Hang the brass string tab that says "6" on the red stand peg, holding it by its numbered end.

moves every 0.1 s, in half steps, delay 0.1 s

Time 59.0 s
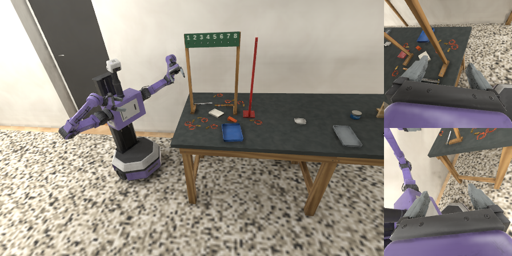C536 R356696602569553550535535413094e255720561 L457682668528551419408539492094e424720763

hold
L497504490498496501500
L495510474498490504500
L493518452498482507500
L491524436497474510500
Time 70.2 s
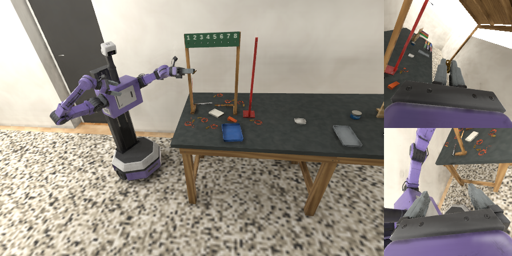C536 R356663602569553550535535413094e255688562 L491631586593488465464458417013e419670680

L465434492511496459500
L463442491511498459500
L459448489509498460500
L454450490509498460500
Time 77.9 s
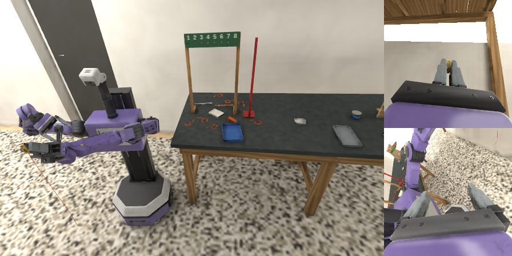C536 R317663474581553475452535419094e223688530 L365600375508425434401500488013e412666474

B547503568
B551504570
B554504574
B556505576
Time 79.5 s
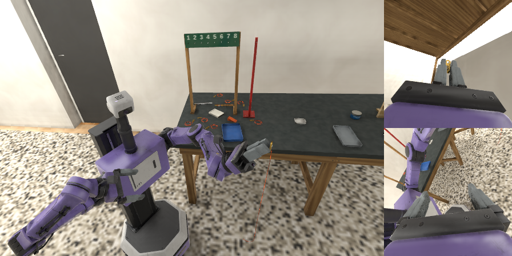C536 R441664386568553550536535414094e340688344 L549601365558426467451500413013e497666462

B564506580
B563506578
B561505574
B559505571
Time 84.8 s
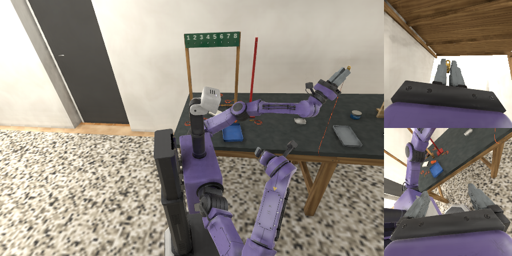C536 R567664415514553584586535464094e524688315 L659601476565426517526500403013e555666508

L485498540500486500500
L478496566500478500500
L470496582500470500500
L464496597500464500500
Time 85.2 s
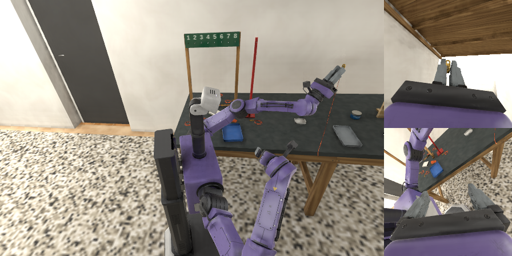C536 R567664415514553584586535464094e524688315 L656600483563426523535500406013e554665513

L461496606500460500500
L458494615499458498500
L457496617499458498500
L456496616499458498500
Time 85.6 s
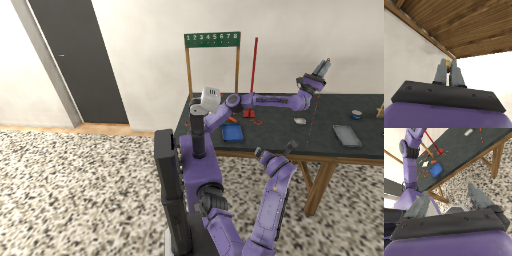C536 R567664415514553584586535464094e524688315 L649600503555425537557500418013e550662523

L455494614500458500500
L455494614500458500500e479498544
L455494614500458500500
L455496614499458498500
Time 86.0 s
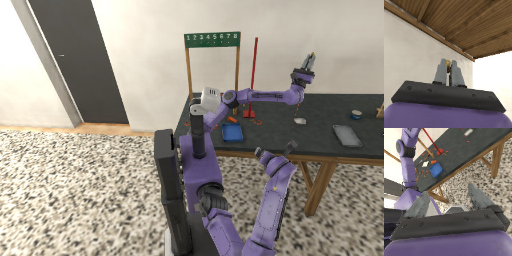C536 R567663415514553584586535464094e524688315 L641599524543425550576501435013e545660532

L455496614499456498500
L454496613499456498500
L454496610500458500500
L458496602500462500500
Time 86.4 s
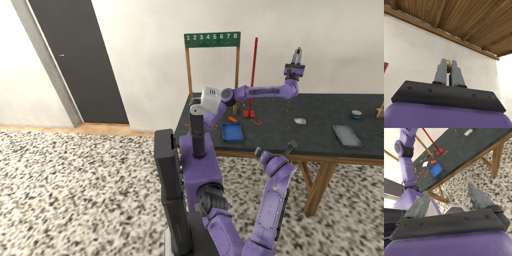C536 R567663415514553584586535464094e524688315 L633598545528425560591500458013e541660538

L462496588500466500500
L469498570499472498500
L477498551500480500500
L484498538500486500500
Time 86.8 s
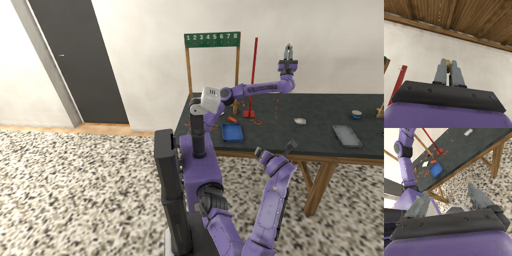C536 R567663415514553584586535464094e524688315 L626598560515425565598500478013e539660542

L488498527500490500500
L492500516
L498500507
hold
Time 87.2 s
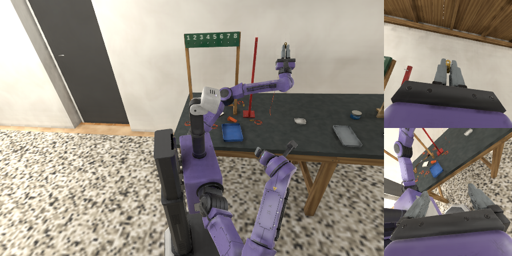C536 R567663415514553584586535464094e524688315 L624598565511425566599500484013e538660543

hold
hold
hold
hold
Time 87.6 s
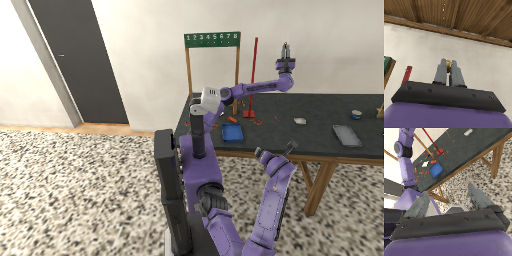C536 R567663415514553584586535464094e524688315 L624598565511425566599500483013e538660543

hold
L498500501
L489498511
L476498524
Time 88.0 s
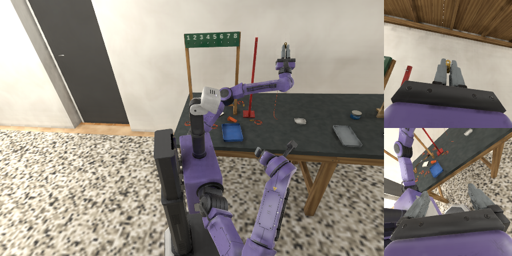C536 R567664415514553584586535464094e524688315 L624598565511425565599500483013e538660543

L460496539
L450496549
L440496560e448510556
L435496566e443516560
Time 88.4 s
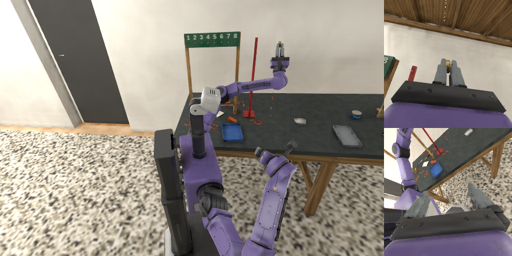C536 R567663415514553584586535464094e524688315 L617597572511425566599500483013e532660549

L438496564
L445494556
L456496542
L469496532
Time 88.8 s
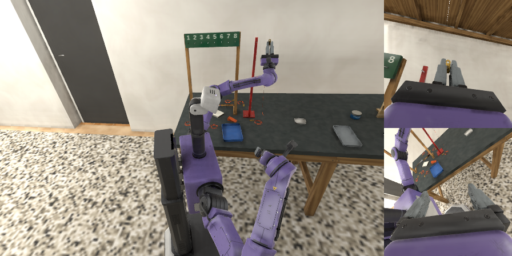C536 R567663415514553584586535464094e524688315 L606596583511425566599500483013e522663559

L479498522
L485498517500498500500
hold
L495500504
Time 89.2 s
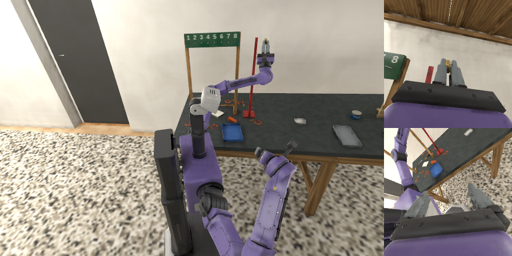C536 R567663415514553584586535464094e524688315 L602596588511425566599500484013e518665563

hold
hold
hold
hold
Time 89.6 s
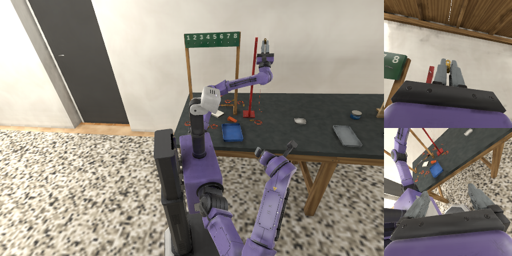C536 R567663415514553584586535464094e524688315 L602596588510425566599500484013e517665563

hold
hold
hold
hold
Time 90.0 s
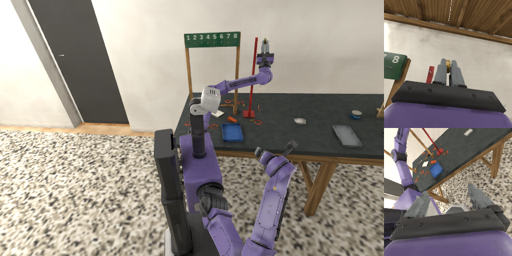C536 R567663415514553584586535464094e524688315 L602596588510425566599500484013e517665563

hold
hold
hold
hold
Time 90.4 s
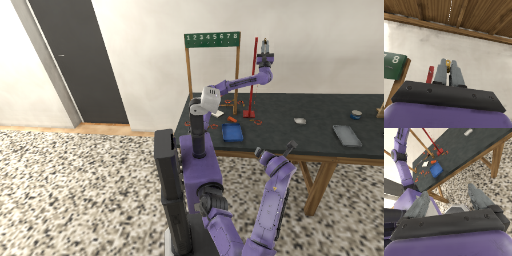C536 R567663415514553584586535464094e524688315 L602596588511425566599500484013e517665563

hold
hold
hold
hold
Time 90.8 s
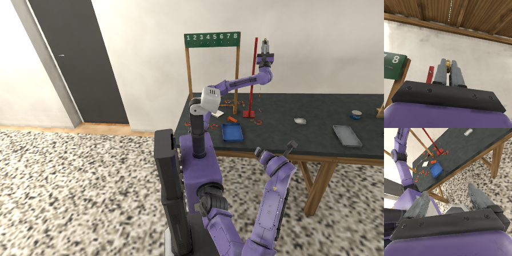C536 R567663415514553584586535464094e524688315 L602596588511425566599500484013e517665563

hold
hold
hold
hold
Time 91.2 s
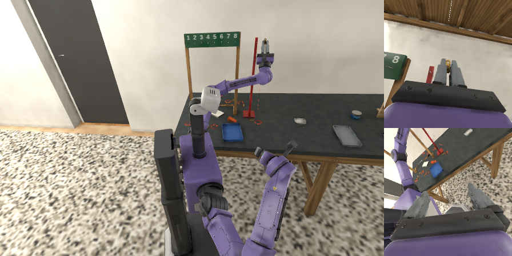C536 R567663415514553584586535464094e524688315 L602596588511425566599500484013e517665563

hold
hold
hold
hold
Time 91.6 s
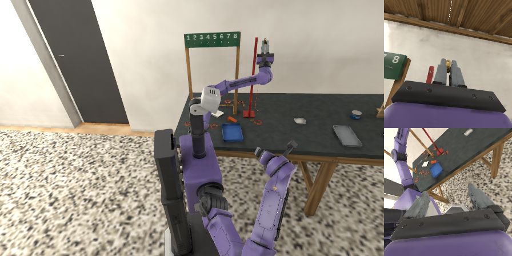C536 R567663415514553584586535464094e524688315 L602596588511425566599500484013e517665563

hold
hold
hold
hold
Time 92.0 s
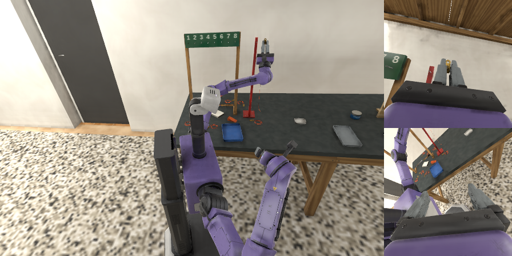C536 R567663415514553584586535464094e524688315 L602596588511425566599500484013e517665563

hold
hold
hold
hold
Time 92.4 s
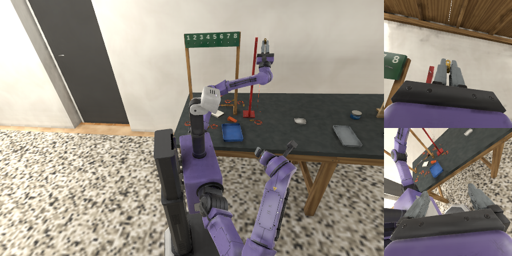C536 R567663415514553584586535464094e524688315 L602596588511425566599500484013e517665563

hold
hold
hold
hold
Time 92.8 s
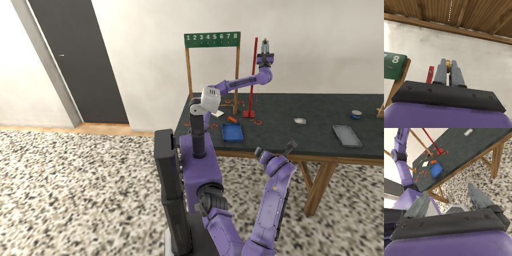C536 R567663415514553584586535464094e524688315 L602596588511425566599500484013e517665563

hold
hold
hold
hold
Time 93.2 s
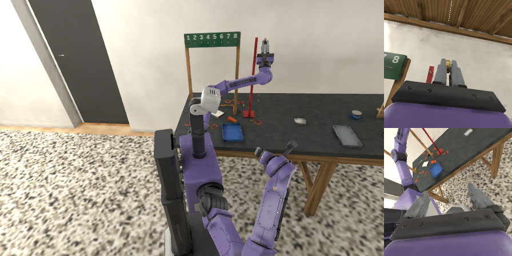C536 R567663415514553584586535464094e524688315 L602596588511425566599500484013e517665563

hold
hold
hold
hold
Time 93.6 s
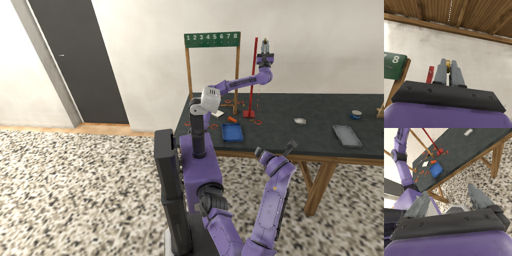C536 R567663415514553584586535464094e524688315 L602596588511425566599500484013e517665563

hold
hold
L494502502
L485508504
L476512509
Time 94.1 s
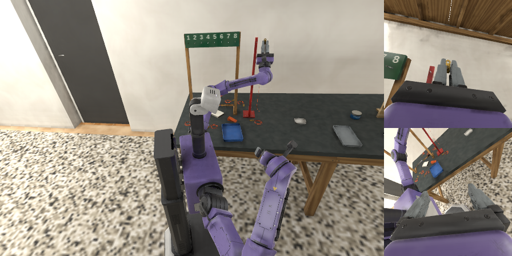C536 R567664415514553584586535464094e524688315 L601596588511425566599500484013e517665563

L470516511
L464518513
L461520512
L466518512
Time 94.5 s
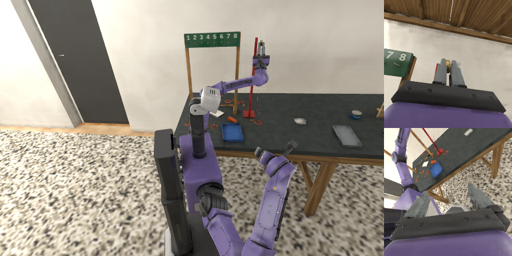C536 R567663415514553584586535464094e524688315 L596600590511425566599500484013e512668567

L471516512
L483510514
L491504512
L499500511
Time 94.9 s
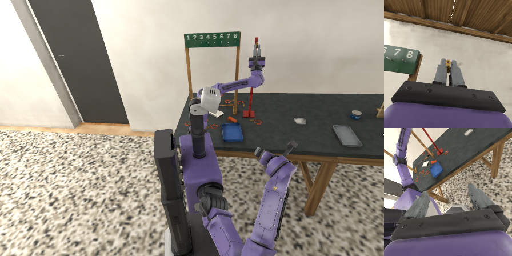C536 R567663415514553584586535464094e524688315 L591602592511425566599500484013e508672570

L502500509
hold
hold
L500500500
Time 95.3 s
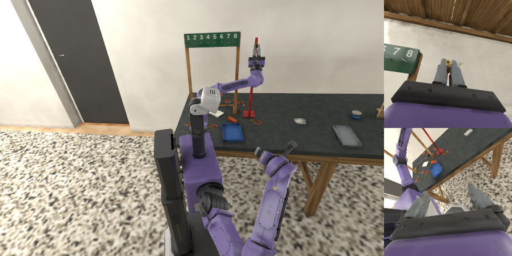C536 R567664415514553584586535464094e524688315 L591602593510425566599500484013e507672570

hold
hold
hold
L500500503
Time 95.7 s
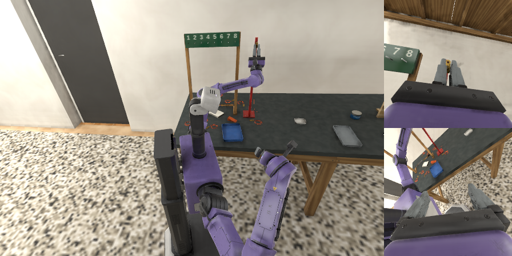C536 R567663415514553584586535464094e524688315 L591602593511425566599500484013e507672570

L501500507
L500500510
L500500510
L501500507
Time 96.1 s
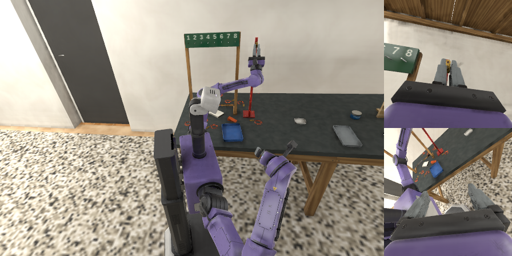C536 R567663415514553584586535464094e524688315 L591602595511425566599500484013e507672570

L501500507
L502500509
L501500512
L501500512
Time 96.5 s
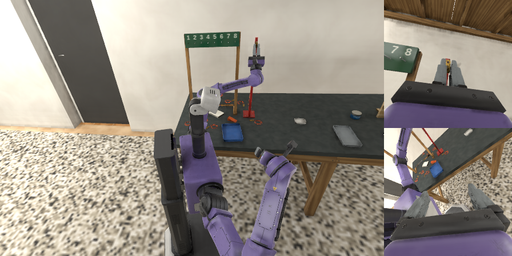C536 R567663415514553584586535464094e524688315 L592602597510425566599500484013e508672570

L501500512
L501500512
L503500513
L503500513
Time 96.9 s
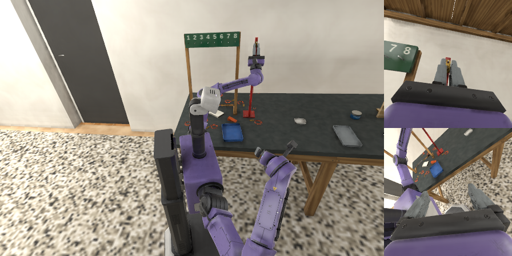C536 R567663415514553584586535464094e524688315 L592602598510425566599500484013e508672570

L501500512
L501500507
hold
hold
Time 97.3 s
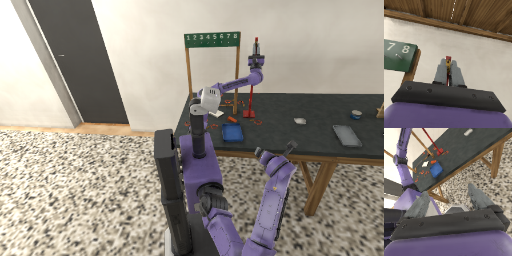C536 R567663415514553584586535464094e524688315 L592602600510425566599500484013e508673570

hold
hold
hold
L500498500500500500537
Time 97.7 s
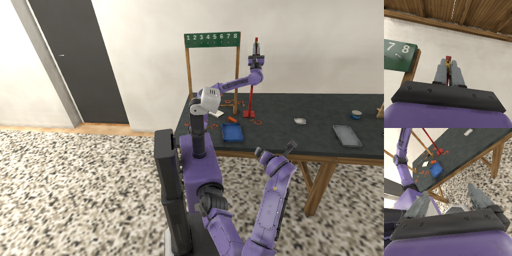C536 R567663415514553584586535464094e524688315 L592602600511425566599500484013e508673570

hold
hold
L500500500
hold
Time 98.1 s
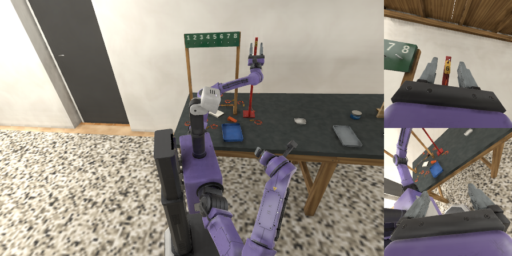C536 R567663415514553584586535464094e524688315 L592602600511425566599500484050e508672570

hold
hold
L498500491
L496500475
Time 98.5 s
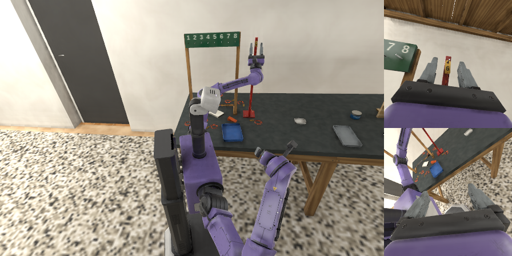C536 R567663415514553584586535464094e524688315 L592602600511425566599500484050e508672570

L492500458
L490498445
L488498433
L488498423
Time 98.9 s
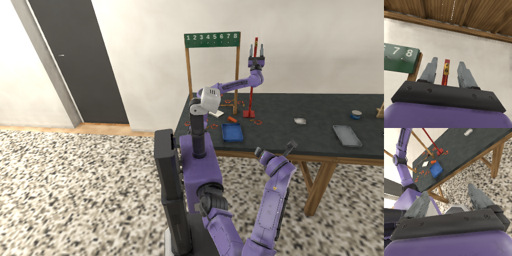C536 R567663415514553584586535464094e524688315 L591602593511425566599500484050e507672570

L486500417
L486500414
L486500424
L489498437
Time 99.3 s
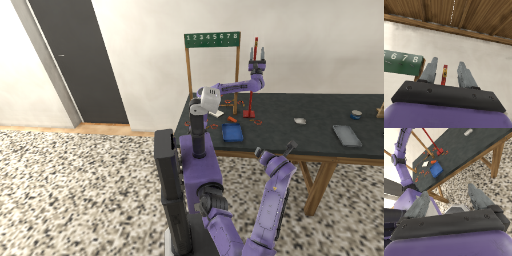C536 R567663415514553584586535464094e524688315 L588602577511425566599500484050e507670569

L493498455
L494498467
L497500480
L497500490
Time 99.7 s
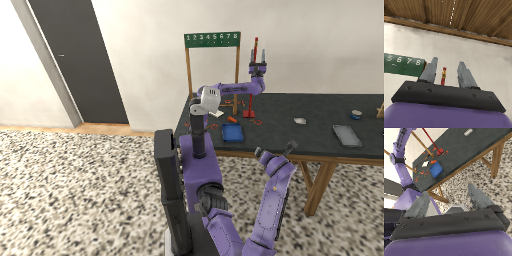C536 R567664415514553584586535464094e524688315 L587602569511425566599500484050e508667568

hold
hold
hold
hold
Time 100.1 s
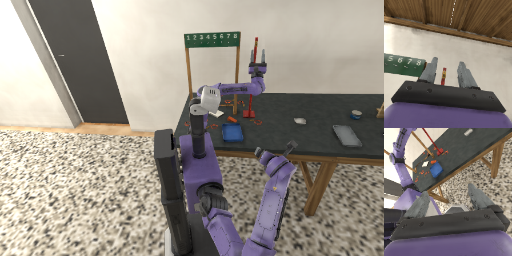C536 R567663415514553584586535464094e524688315 L587602568511425566599500484050e508666567

hold
hold
hold
hold
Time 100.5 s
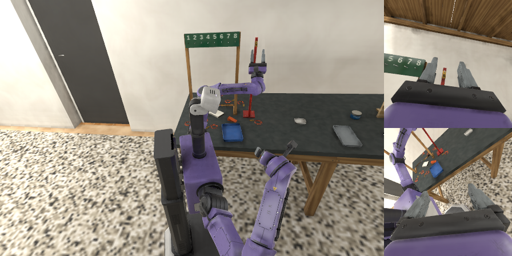C536 R567663415514553584586535464094e524688315 L587602568511425566599500484050e508666567

done
